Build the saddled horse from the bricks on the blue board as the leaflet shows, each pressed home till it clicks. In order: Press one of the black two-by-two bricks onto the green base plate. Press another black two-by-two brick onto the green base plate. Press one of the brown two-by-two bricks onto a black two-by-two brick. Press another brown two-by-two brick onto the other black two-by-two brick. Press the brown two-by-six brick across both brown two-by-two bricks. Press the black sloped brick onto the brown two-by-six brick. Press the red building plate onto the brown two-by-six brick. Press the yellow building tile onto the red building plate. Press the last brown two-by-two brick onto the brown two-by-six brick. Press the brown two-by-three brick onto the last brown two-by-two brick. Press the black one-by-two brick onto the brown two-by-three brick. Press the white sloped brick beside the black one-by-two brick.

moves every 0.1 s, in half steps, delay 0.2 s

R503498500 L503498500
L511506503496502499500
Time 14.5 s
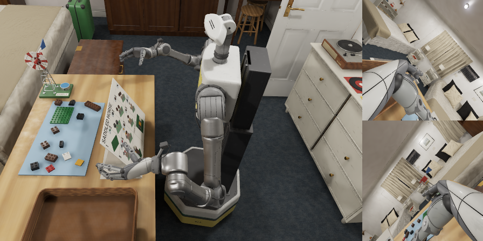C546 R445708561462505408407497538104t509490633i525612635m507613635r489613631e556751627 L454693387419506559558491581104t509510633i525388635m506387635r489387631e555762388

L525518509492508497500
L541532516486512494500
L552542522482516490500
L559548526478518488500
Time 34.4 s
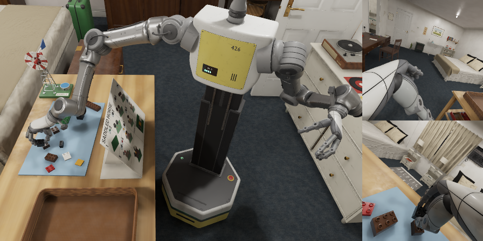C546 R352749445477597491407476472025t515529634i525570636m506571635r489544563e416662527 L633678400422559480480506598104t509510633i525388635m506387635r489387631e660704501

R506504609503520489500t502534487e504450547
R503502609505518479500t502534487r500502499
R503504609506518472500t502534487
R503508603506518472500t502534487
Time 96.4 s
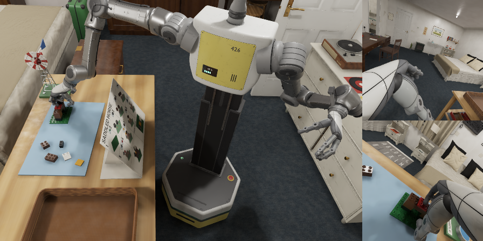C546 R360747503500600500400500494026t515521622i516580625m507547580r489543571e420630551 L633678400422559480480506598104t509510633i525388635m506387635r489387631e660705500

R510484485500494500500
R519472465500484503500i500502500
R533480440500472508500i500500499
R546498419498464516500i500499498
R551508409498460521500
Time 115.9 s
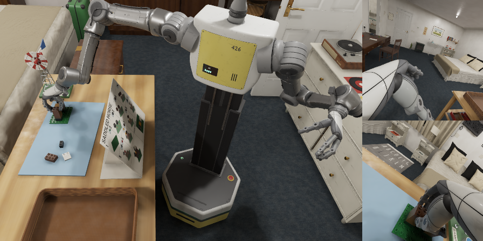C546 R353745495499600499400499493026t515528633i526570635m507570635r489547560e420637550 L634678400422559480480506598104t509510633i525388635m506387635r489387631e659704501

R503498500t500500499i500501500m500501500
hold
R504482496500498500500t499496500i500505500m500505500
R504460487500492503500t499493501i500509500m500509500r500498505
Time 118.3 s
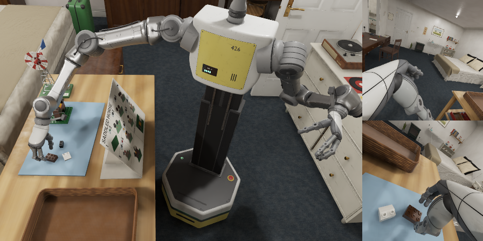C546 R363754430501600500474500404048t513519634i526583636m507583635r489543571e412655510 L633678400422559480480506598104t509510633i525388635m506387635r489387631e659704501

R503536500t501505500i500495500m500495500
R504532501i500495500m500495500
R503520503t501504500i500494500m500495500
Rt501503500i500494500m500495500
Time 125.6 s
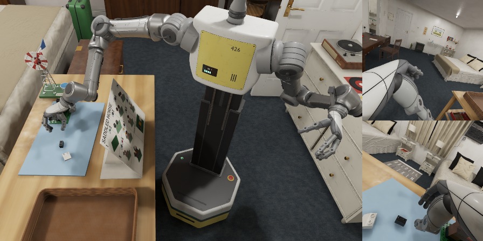C546 R368745456496599488401494485036t514525634i525577636m507576635r489543571e421655545 L633678400422559480480506598104t509510633i525388635m506387635r489387631e660705501

R507528490507498499500
R504508499
hold
hold
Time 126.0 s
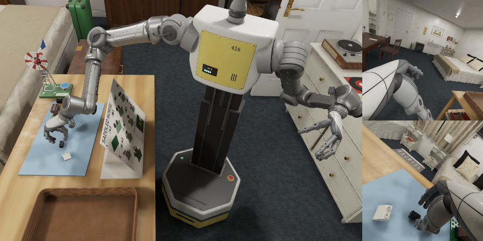C546 R370753450500600501402500482036t514525634i525577636m507576635r489543571e418663531 L633678400422559480480506598104t509510633i525388635m506387635r489387631e659704501

hold
hold
R500516503499502501500t501503500i500495500m500497500
R501532504t501505500i500494500m500495500
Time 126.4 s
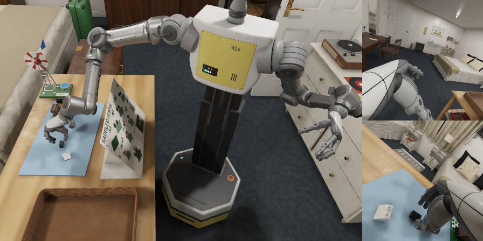C546 R370753450500600500402500482036t514525634i525577636m507576635r489543571e418663531 L633678400422559480480506598104t509510633i525388635m506387635r489387631e659704501

R504532501500502500500i500494500
R503520500t501504500i500494499m500495500
R500508500t501504500i500494499m500495500
R501500501t501504500i500495500m500495500
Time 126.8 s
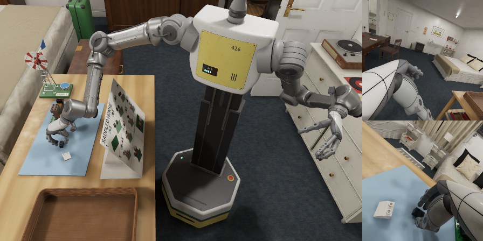C546 R370760450500600500401500483026t515529634i525570636m507571635r489543571e420668530 L633678400422559480480506598104t509510633i525388635m506387635r489387631e659704501

Rt501504500i500496500m500495500
Rt501504500i500496500m500495500
Rt501504500i500495500m500495500
Rt500501500i500499500m500499500
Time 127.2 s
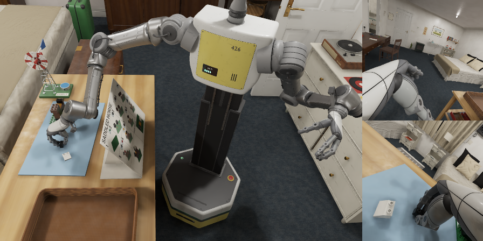C546 R370760450500600500401500483015t516534634i525564635m507565635r489543571e420669530 L633678400422559480480506598104t509510633i525388635m506387635r489387631e659704501

Rt501510497i499496498m500496498r500500499
R503494500t502519493i498492496m499492495r500500497
R501472501500498500500t503526490i498489495m499488494
R498446507500494500500t502524491i498488496r500500497
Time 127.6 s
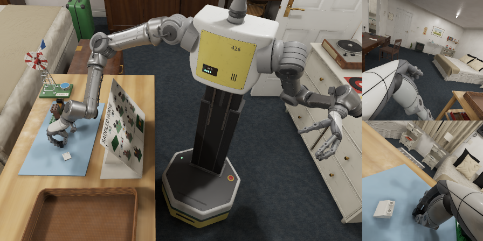C546 R370760450500600500401500483012t516535634i525563635m507563635r489543571e420669530 L633678400422559480480506598104t509510633i525388635m506387635r489387631e659704501

R490430530500476500500t502523492r500500497
R484426552500456500500t502523491r500500497
R481436563500444500500t502523491i498488495r500500497e492382558
R479450568499438499500t502523491r500501497e497388542
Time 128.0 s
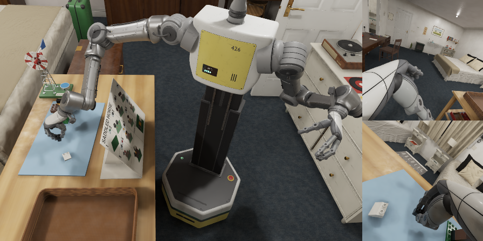C546 R368749454500600500404500471010t516537634i525563635m507563635r489543566e418659535 L633678399422559480480506598104t509510633i525388635m506387635r489387631e659704501

R479458568499438499500t502523491r500501497
R478462566499438499500t502523491r500501497
R476464568499440499500t502523491r500501498
R478462569499440499500t502523491r500501499
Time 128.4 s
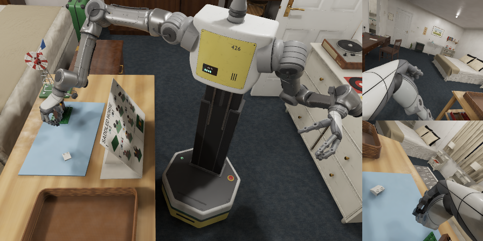C546 R364738469499600500427500431010t516537634i526563635m507563635r489544562e417636545 L633678400422559480480506598104t509510633i525388635m506387635r489387631e659704501

R478462569499438499500t502523491r500502499
R476464568499438499500t502523491
R475470569499440499500t502523491
R478482569499442499500t501523491
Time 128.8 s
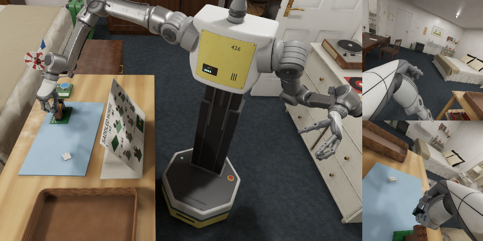C546 R358731483500600499466499406010t516537634i526563635m507563635r489546560e418625547 L633678400422559480480506598104t509510633i525388635m506387635r489387631e659704501

R485506554500454497500t501523491
R492526532500472497500t501523491
R497522514501486499500t501523491
R501506504t501523491
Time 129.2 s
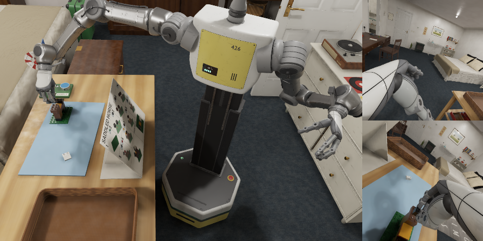C546 R354730495501600498503498400010t516537634i526563635m507563635r489547560e417631545 L633678400422559480480506598104t509510633i525388635m506387635r489387631e659704501

Rt501523491
Rt501523491
Rt501523491
Rt501523491
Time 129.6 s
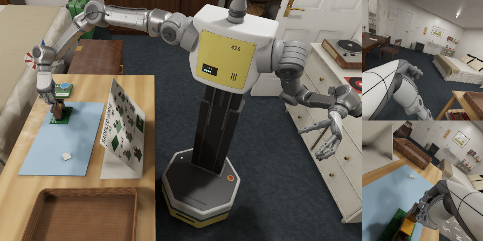C546 R354731496502600499507498400010t516537634i526563635m507563635r489547560e417636543 L634678400422559480480506598104t509510633i525388635m506387635r489387631e659704501

R501500501t501523491
R501504499500500503500t501523491
R503508497499498504500t501523491
R504508499t501523491
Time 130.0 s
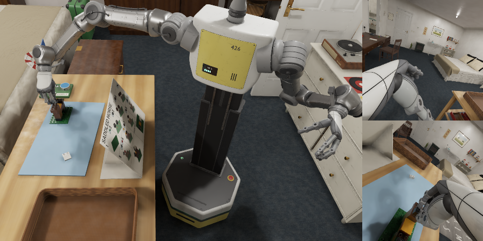C546 R353732497502600499507498400010t516537634i526563635m507563635r489547560e417637543 L633678400422559480480506598104t509510633i525388635m506387635r489387631e659704501

R503506500t501523491
R503504500t501523491
R503504500t501523491
R503508500t501523491
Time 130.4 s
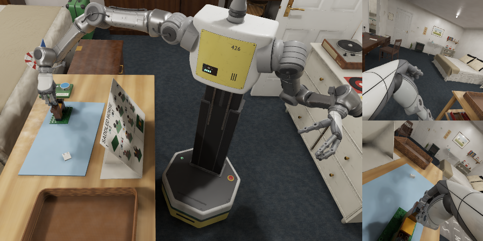C546 R354734496500600498508498400010t516537634i526563635m507563635r489547560e417638543 L633678400422559480480506598104t509510633i525388635m506387635r489387631e659704501

R503514500t501523491
R500516500t501523492
R501516501t501523492
Rt500522492
